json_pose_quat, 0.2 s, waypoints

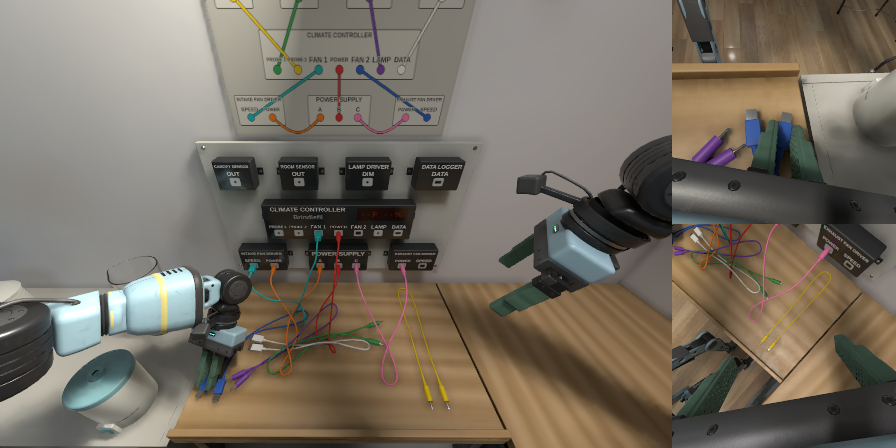R 427 -271 305, 22 29 -93, 80 -60 0, 110. L 399 287 16, -65 20 -73, 30 95 0, 15. Base. Head 0 34. Camera 179 0 579, 83 0 -55, 0 -100 0
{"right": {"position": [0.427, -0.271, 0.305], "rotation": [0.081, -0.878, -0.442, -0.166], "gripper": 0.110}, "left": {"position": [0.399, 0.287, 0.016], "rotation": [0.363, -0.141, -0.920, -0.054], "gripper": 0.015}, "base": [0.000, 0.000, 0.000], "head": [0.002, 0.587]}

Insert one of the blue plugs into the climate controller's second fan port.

{"right": {"position": [0.428, -0.271, 0.306]}, "left": {"position": [0.402, 0.286, 0.015], "rotation": [0.357, -0.143, -0.922, -0.052], "gripper": 0.000}, "head": [0.002, 0.586]}
